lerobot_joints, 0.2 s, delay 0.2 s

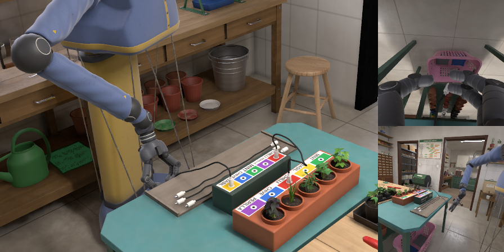R joints 71 74 -133 126 -14 -53 37, 449 -457 700, 39 -13 -91, 31 95 0, 30, tips 0 -27 159, 15 26 160, -15 25 160. Torso joints 792. Base. Camera 1501 -1843 1878, -49 73 -47, 85 52 -7
{"j1.pos": 71.4, "j2.pos": 73.6, "j3.pos": -132.7, "j4.pos": 125.6, "j5.pos": -13.6, "j6.pos": -53.2, "j7.pos": 37.4, "grip.pos": 20, "thumb_x.pos": 0.0, "thumb_y.pos": -26.9, "thumb_z.pos": 158.9, "index_x.pos": 15.2, "index_y.pos": 25.6, "index_z.pos": 160.1, "middle_x.pos": -15.2, "middle_y.pos": 25.2, "middle_z.pos": 160.5, "t1.pos": 792.2, "forward.pos": 0.0, "left.pos": 0.0, "turn_left.pos": 0.0}

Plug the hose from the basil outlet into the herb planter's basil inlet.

{"j1.pos": 65.3, "j2.pos": 75.4, "j3.pos": -134.0, "j4.pos": 124.4, "j5.pos": 12.3, "j6.pos": -49.0, "j7.pos": 23.4, "grip.pos": 20, "thumb_x.pos": 0.0, "thumb_y.pos": -26.9, "thumb_z.pos": 158.8, "index_x.pos": 15.2, "index_y.pos": 26.3, "index_z.pos": 159.9, "middle_x.pos": -15.2, "middle_y.pos": 24.9, "middle_z.pos": 160.4, "t1.pos": 792.2, "forward.pos": 0.0, "left.pos": 0.0, "turn_left.pos": 0.0}
